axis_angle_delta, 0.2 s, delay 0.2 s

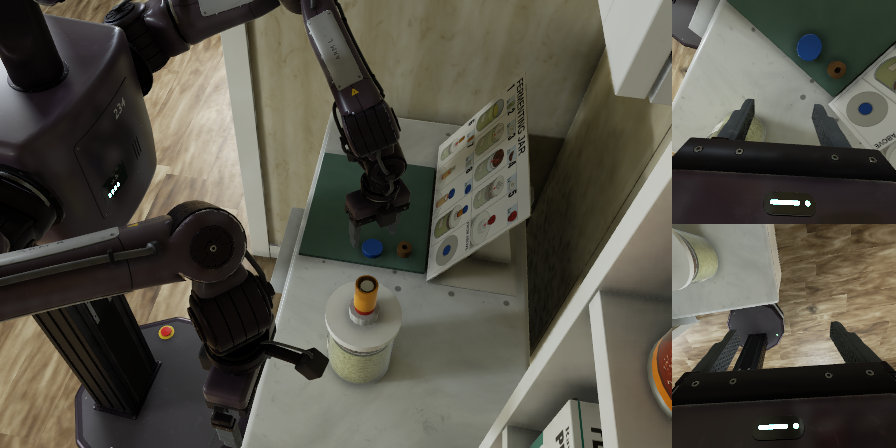R 446 -297 366, 0 0 -100, 0 -100 0, 110. L 530 145 165, -1 0 -100, 78 62 -1, 70. Base. Camera 607 -571 1095, -13 61 -78, 97 24 2

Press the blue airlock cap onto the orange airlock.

right position: 0.0 0.1 0.0
left position: -0.6 5.8 -8.2; rotation: -0.12 -0.19 0.98 1.3
base: 0.0 0.0 0.0
